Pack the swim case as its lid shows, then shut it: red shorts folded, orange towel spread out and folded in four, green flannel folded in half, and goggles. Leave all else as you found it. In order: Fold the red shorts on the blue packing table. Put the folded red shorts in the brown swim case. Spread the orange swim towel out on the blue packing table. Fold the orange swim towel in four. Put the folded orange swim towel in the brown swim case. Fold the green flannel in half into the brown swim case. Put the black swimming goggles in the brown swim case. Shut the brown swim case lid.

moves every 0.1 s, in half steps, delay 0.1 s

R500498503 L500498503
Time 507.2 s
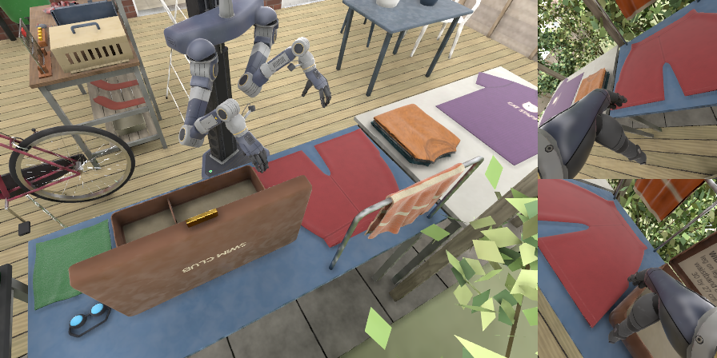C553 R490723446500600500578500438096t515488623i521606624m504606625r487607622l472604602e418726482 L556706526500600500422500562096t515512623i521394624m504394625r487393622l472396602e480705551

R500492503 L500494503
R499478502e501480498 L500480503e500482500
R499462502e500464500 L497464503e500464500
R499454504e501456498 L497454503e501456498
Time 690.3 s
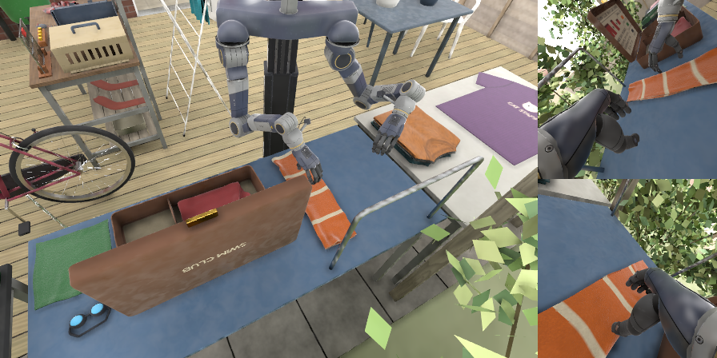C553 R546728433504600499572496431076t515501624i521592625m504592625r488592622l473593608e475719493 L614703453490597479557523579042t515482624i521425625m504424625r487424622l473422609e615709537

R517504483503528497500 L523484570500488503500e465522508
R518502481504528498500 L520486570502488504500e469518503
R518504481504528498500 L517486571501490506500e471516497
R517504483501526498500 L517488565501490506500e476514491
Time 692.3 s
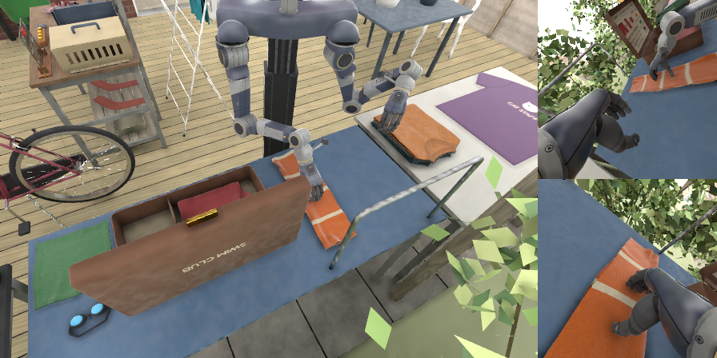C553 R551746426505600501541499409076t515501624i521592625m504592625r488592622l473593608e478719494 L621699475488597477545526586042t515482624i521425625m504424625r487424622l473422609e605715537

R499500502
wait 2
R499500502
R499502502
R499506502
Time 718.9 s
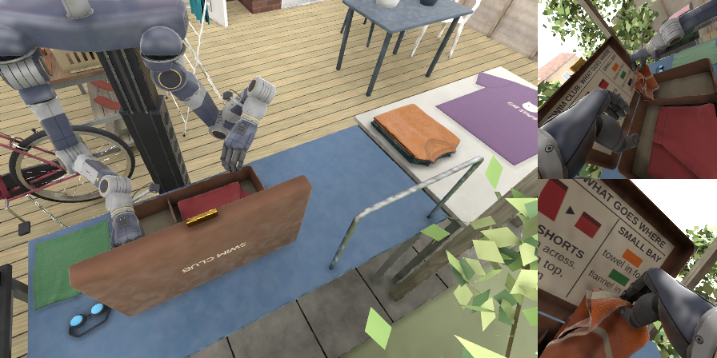C553 R418695328532576443531435431007t515531623i522553626m503553629r487548622l472585610e331695420 L475674400488597477544526586042t515482624i521425625m504424625r487424622l473422609e458690461

R480500538
R481500536502500501500
R482500532503500503500
R484500529506500502500
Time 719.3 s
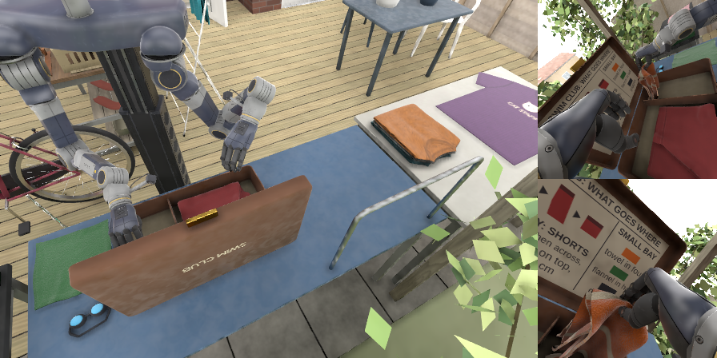C553 R414695336531578445532437429007t515531623i522553626m503553629r487548622l472585610e328697426 L475674400488597477544526586042t515482624i521425625m504424625r487424622l473422609e458690461

R484504529506500502500
R484506529504500501500
R483508527504500501500
R486508527505500504500
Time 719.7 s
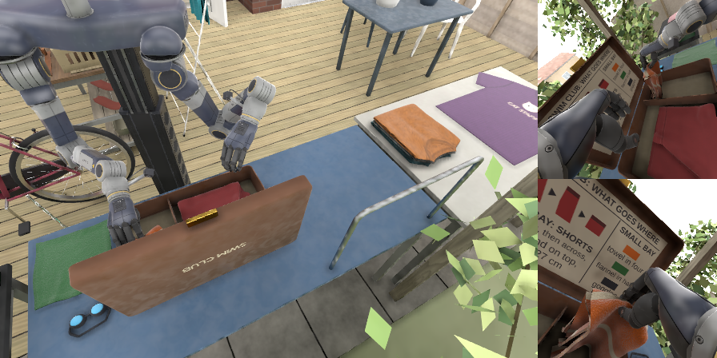C553 R411697342530580448533441426007t514530624i522552626m503553628r487548622l472585610e325698430 L475674400488597477544526586042t515482624i521425625m504424625r487424622l473422609e458690461

R486510527505500504500
R487510526506500502500
R490504515
hold
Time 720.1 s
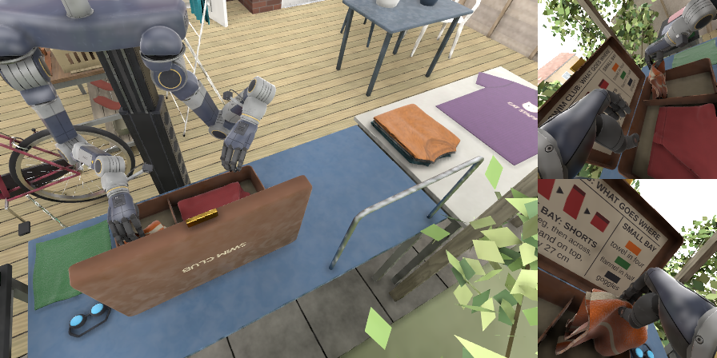C553 R408699347528583452534444424007t514530624i522552626m503552628r487548622l472585610e323698433 L475674400488597477544526586042t515482624i521425625m504424625r487424622l473422609e458690461

hold
R499498502
hold
hold
hold
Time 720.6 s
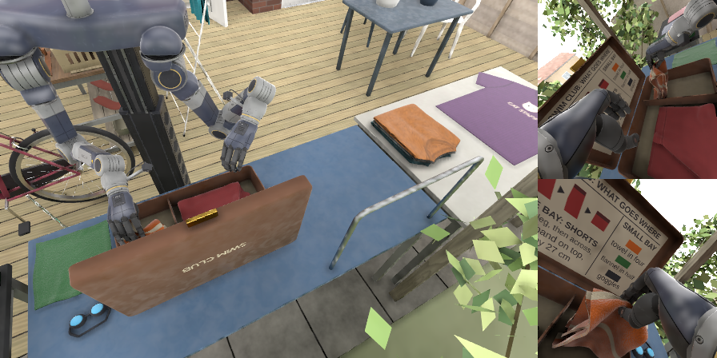C553 R408699347528583452534444424007t514530624i522552626m503552628r487548622l472585610e323698433 L475674400488597477544526586042t515482624i521425625m504424625r487424622l473422609e458690461

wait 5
R491506514503500500500
R486512527506500502500
R482514532507498503500t506542479
R482516532509498505500
